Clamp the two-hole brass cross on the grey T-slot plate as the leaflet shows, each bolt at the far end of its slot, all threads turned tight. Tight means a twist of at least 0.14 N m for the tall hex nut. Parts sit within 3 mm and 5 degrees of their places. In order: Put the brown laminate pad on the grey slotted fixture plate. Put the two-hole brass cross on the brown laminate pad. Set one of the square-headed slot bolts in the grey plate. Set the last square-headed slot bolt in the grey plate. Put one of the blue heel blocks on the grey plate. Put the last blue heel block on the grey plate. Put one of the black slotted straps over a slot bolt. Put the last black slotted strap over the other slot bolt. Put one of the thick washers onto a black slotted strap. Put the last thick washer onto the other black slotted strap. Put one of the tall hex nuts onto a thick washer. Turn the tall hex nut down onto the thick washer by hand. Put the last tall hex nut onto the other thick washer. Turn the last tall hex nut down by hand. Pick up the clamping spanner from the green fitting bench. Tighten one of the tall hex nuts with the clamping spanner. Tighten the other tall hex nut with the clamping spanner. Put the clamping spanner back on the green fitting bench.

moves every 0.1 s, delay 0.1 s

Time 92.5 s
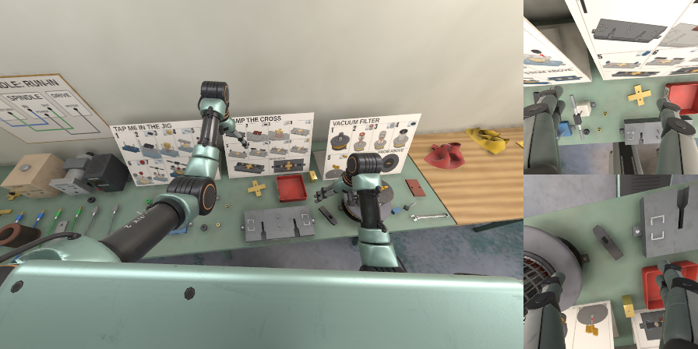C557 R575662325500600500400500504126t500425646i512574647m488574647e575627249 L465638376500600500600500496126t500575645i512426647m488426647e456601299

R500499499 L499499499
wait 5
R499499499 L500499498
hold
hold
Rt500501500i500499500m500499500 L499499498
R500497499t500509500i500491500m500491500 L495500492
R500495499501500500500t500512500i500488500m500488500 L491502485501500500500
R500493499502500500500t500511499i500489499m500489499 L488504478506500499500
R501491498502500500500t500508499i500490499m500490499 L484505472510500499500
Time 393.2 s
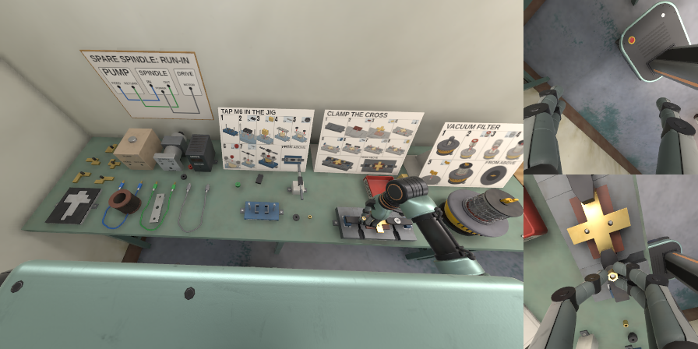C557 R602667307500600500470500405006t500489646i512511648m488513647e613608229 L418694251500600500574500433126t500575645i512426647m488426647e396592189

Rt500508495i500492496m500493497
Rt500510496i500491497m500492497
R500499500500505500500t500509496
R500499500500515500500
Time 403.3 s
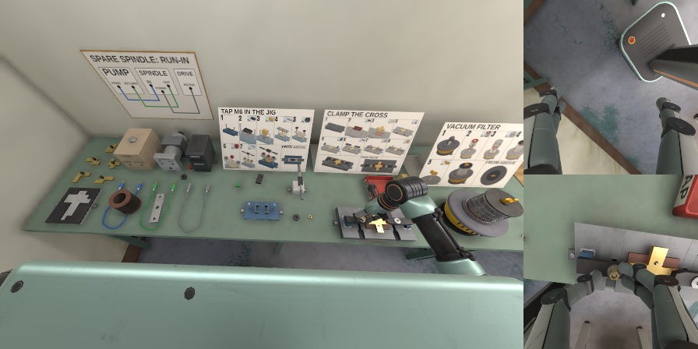C557 R599666307499600500599501514025t500479646i512519646m488522647e613608229 L418694251500600500574500433126t500575645i512426647m488426647e396592189

Ri500501501
R500498500
R501495500
R500492500500499499500
R496490500500497499500
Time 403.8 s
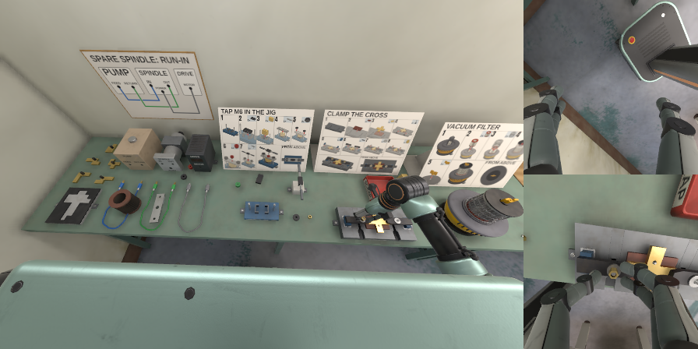C557 R600665307499600500599501514026t500478646i512521647m488521647e614608229 L418694251500600500574500433126t500575645i512426647m488426647e396592189

R491489501500493500500
R482492502500486500500
R473495502500480500500
R469497502500477500500
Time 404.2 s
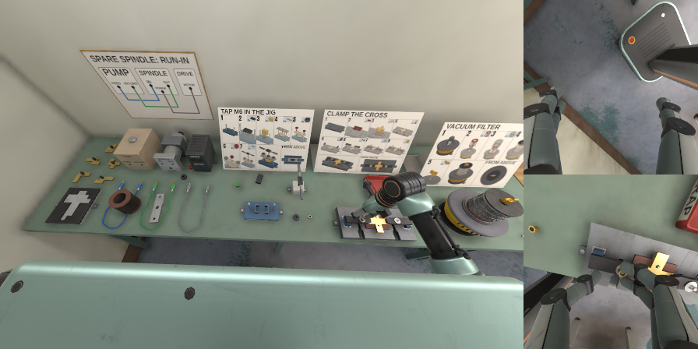C557 R594662308500600500595500530026t500478646i512521647m488521647e611610230 L417694251500600500574500433126t500575645i512426647m488426647e396592189

R470499502500477500500
R474500502500479500500
R479500502500483500500
R485500501500489500500
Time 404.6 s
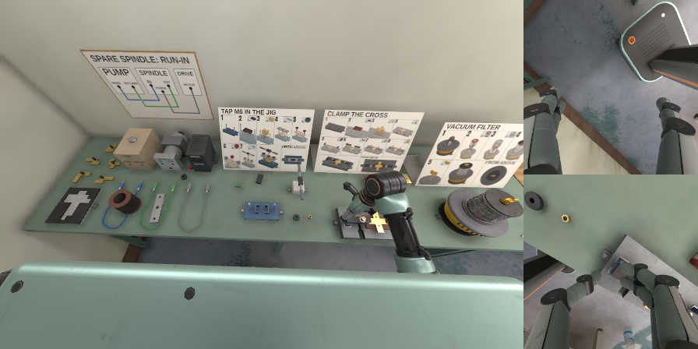C557 R582661308500600500581500559026t500478646i512521647m488521647e595621232 L418694251500600500574500433126t500575645i512426647m488426647e396592188

R491500500500493500500
R496500500
hold
hold
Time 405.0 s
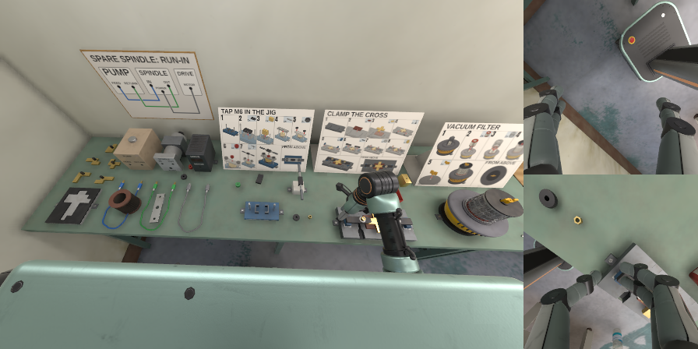C557 R578661309500600500575500566026t500478646i512521647m488521647e587625233 L418694251500600500574500433126t500575645i512426647m488426647e396592189

hold
hold
hold
R501500499
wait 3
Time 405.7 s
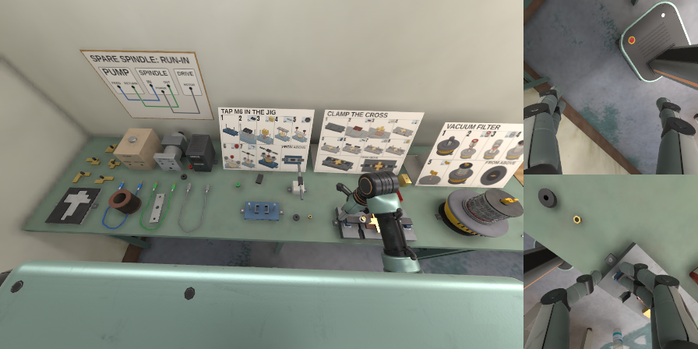C557 R578662309500600500575500566026t500478646i512521647m488521647e588625233 L418694251500600500574500433126t500575645i512426647m488426647e396592189

B500504500
B499515499
B498525499
B497525499
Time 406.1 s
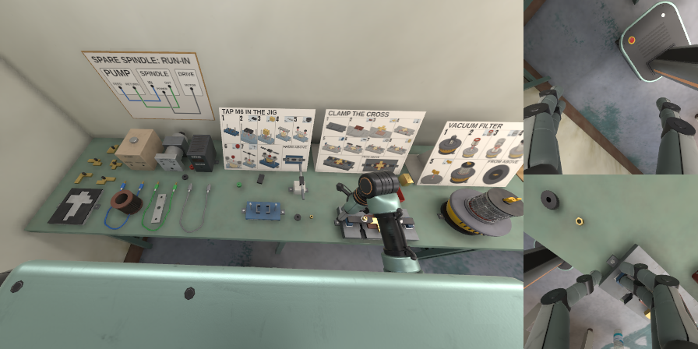C557 R577662309499600500575501566026t500478646i512521647m488521647e586624233 L416693251499600500574500433126t500575645i512426647m488426647e395592188

B498515500
hold
hold
hold
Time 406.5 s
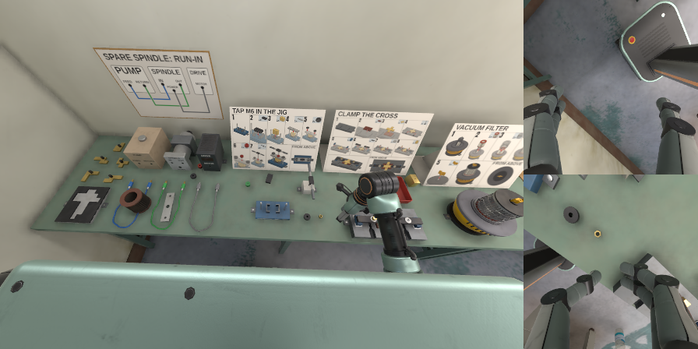C557 R580661309500600500575500566026t500478646i512521647m488521647e591625233 L419694251501600500574499433126t500575645i512426647m488426647e399592189

hold
hold
hold
hold
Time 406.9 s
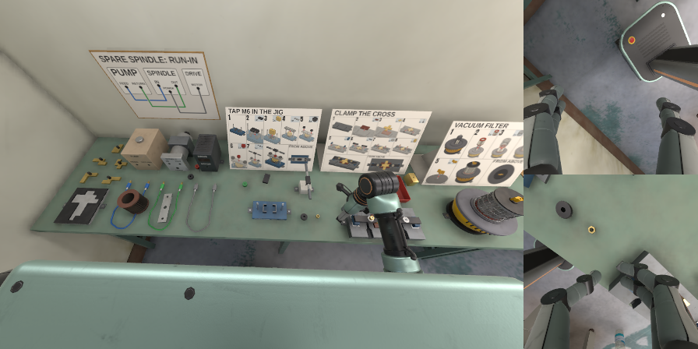C557 R578662309499600500575500566026t500478646i512521647m488521647e587624233 L417694251500600500574500433126t500575645i512426647m488426647e396592188

hold
hold
R496505502t500503500i500498500m500497500
R487509504t500503499m500498499
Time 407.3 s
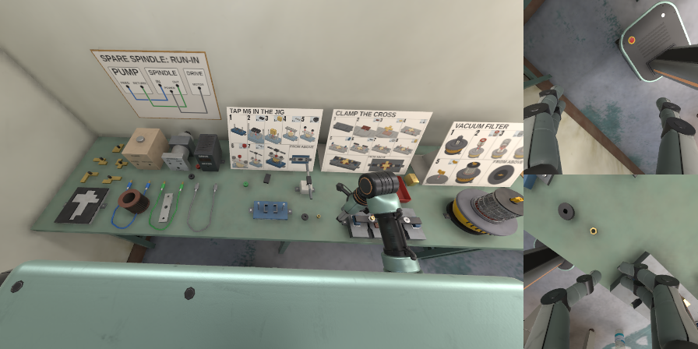C557 R578662309500600500575500566026t500478646i512521647m488521647e587625233 L417694251500600500574500433126t500575645i512426647m488426647e396592189

R477515506500499500500t500506498i500496499m500495499
R472519508t500501500i500499500m500499500
R471521508500499500500t500503499i500497499m500497499
R474519508t500499500i500499500m500500501
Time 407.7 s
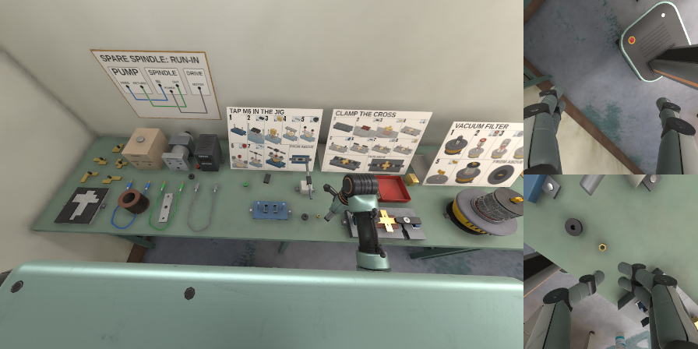C557 R568669312499600500574501567019t500482645i512518646m488518646e572629235 L418694251500600500574500433126t500575645i512426647m488426647e396592189

R482515506500499500500t500503499i500497499m500497499
R490511503t500500501i500500501m500501500
R496510501t500503499i500498499m500497499
R498509500t500498501i500501501m500501501
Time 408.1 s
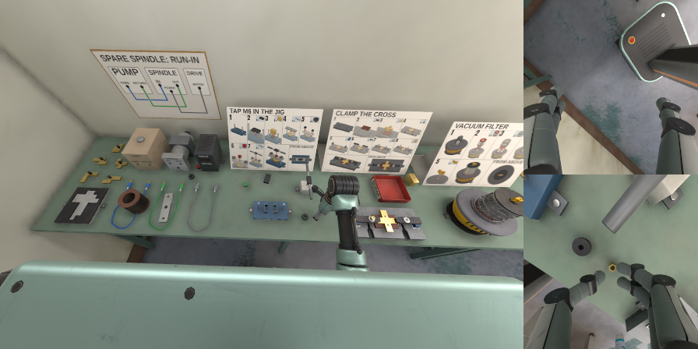C557 R561676314499600499574501568016t500484644i512516646m488517646e559630236 L418694251500600500574500433126t500575645i512426647m488426647e396592188

R500505499
hold
hold
hold
R501499500501499499500
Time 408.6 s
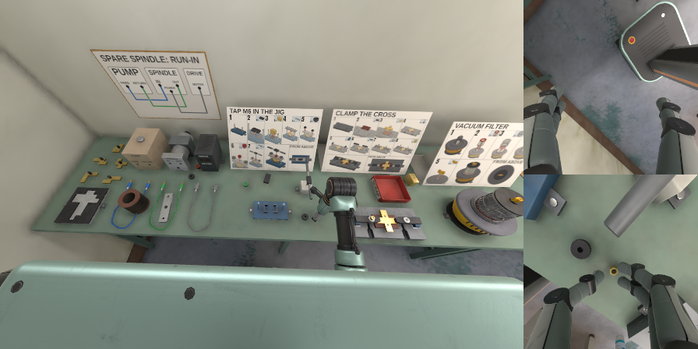C557 R561678314499600500574501568018t500482645i512517647m488517647e558630236 L418694251500600500574500433126t500575645i512426647m488426647e396592188

R502499500501497499500
hold
R502500500
R501501500
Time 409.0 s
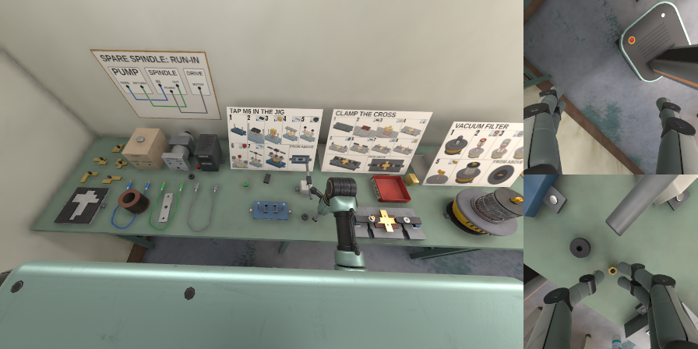C557 R561678314500600500572500570018t500482645i512517647m488517647e558630236 L418694251500600500574500433126t500575645i512426647m488426647e396592189

R501503500
R501504499
R500504499
R500504499
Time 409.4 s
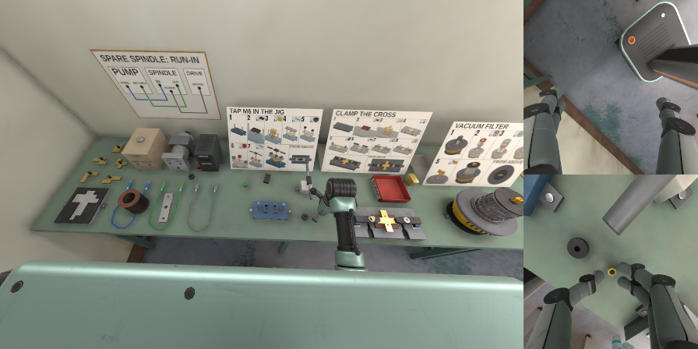C557 R562679314500600500572500570018t500482645i512517647m488517647e558630235 L418694251500600500574500433126t500575645i512426647m488426647e396592188

R500504500
R501504500
R501504500
R501504499
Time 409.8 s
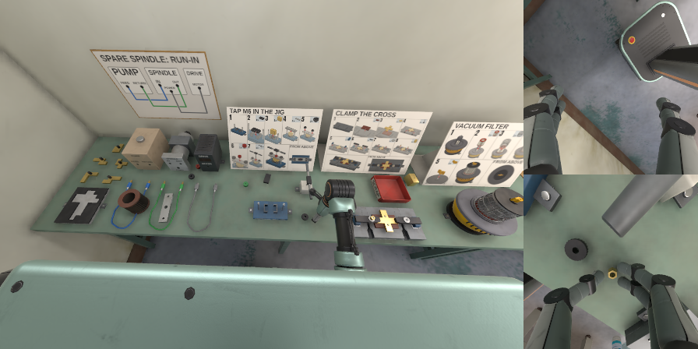C557 R562681314500600500572500570018t500482645i512517647m488517647e558630235 L418694251500600500574500433126t500575645i512426647m488426647e396592189

R500503499
R500503500
R500503500
R501502500
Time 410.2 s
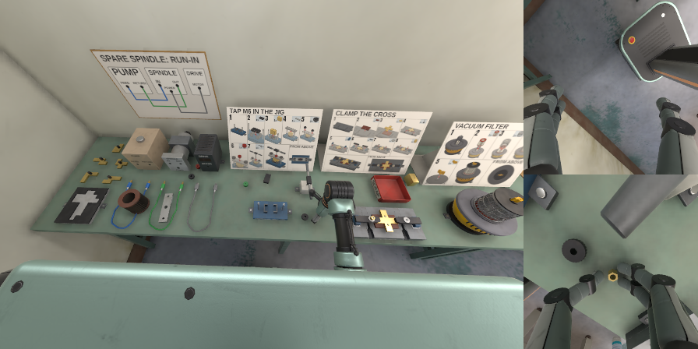C557 R561683314500600500572500570018t500482645i512517647m488517647e558630235 L418694251500600500574500433126t500575645i512426647m488426647e396592189

R500499499
Rt500499500i500501500m500501500
R501500500
R501500500
hold
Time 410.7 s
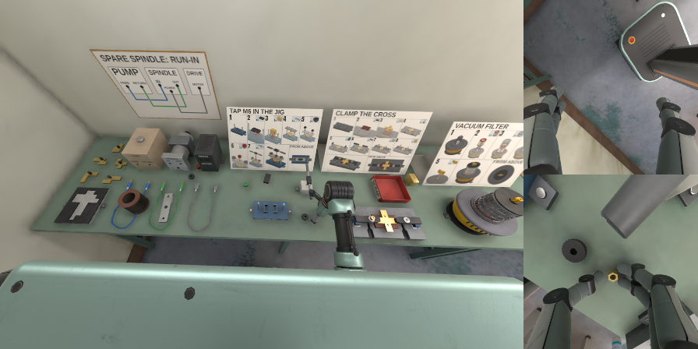C557 R562683314500600500572500570019t500481645i512518647m488518647e558630235 L418694251500600500574500433126t500575645i512426647m488426647e396592188

hold
Rt500504500i500495500m500495500
hold
Rt500504500i500495500m500495500
Rt500504500i500495500m500495500
Rt500504500i500495500m500495500
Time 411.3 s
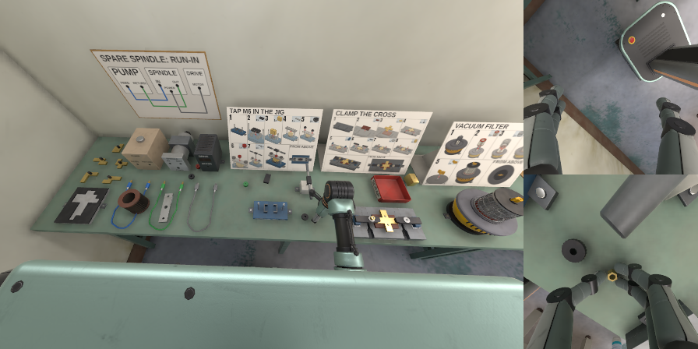C557 R561683314500600500572500570010t500485645i512513647m488513647e558630235 L418694251500600500574500433126t500575645i512426647m488426647e396592188

Rt500504500i500495500m500495500
Rt500504500i500495500m500495500
Rt500501500i500497500m500499500
Rt500503498i500497498m500497498
Rt500505498i500497498m500496498
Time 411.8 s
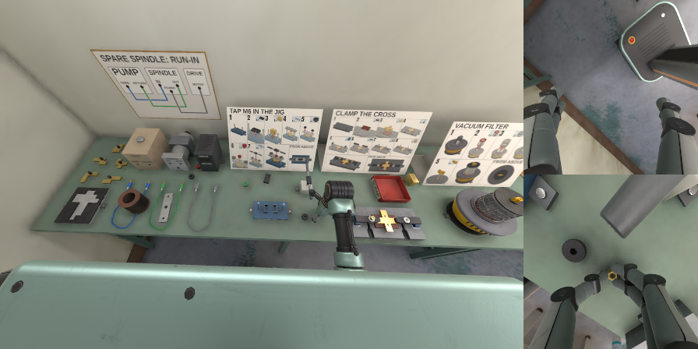C557 R562683314500600500572499570004t500488646i512508647m488509647e558630235 L418694251500600500574500433126t500575645i512426647m488426647e396592189

Rt500506498i500496498m500495498
hold
hold
R501494500500499500500
R501488500
